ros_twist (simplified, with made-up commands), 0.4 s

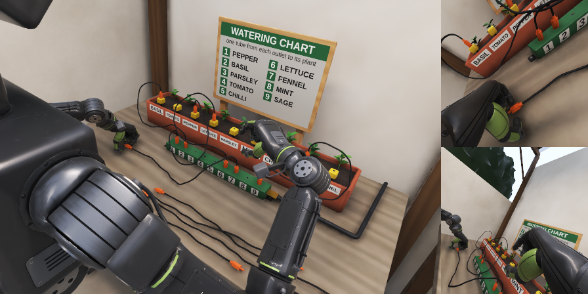R 484 -169 253, 25 72 -64, 44 50 74, 22, tips 15 21 124, 15 73 125, 6 43 74, -10 40 66, -21 39 60. L 495 331 -3, 0 0 -100, -100 -3 0, 19, tips 16 -20 106, 17 -65 108, 6 -43 74, -10 -40 66, -22 -39 60. Base. Camera -97 -470 664, 70 45 -56, 58 -81 8

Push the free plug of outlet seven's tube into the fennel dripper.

right_twist: {linear: {x: 0.000, y: 0.000, z: 0.000}, angular: {x: 0.00, y: 0.00, z: 0.00}}
right_gripper: {position: 0.022}
right_thumb: {thumb_x: 0.000, thumb_y: 0.000, thumb_z: 0.000}
right_index: {index_x: 0.000, index_y: 0.000, index_z: 0.000}
right_middle: {middle_x: 0.000, middle_y: 0.000, middle_z: 0.000}
right_ring: {ring_x: 0.000, ring_y: 0.000, ring_z: 0.000}
right_little: {little_x: 0.000, little_y: 0.000, little_z: 0.000}
left_twist: {linear: {x: 0.000, y: 0.000, z: -0.004}, angular: {x: 0.00, y: 0.00, z: 0.00}}
left_gripper: {position: 0.017}
left_thumb: {thumb_x: 0.000, thumb_y: 0.000, thumb_z: 0.000}
left_index: {index_x: 0.001, index_y: 0.014, index_z: 0.000}
left_middle: {middle_x: 0.000, middle_y: 0.000, middle_z: 0.000}
left_ring: {ring_x: 0.000, ring_y: 0.000, ring_z: 0.000}
left_little: {little_x: 0.000, little_y: 0.000, little_z: 0.000}
cmd_vel: {linear: {x: 0.000, y: 0.000}, angular: {z: 0.000}}
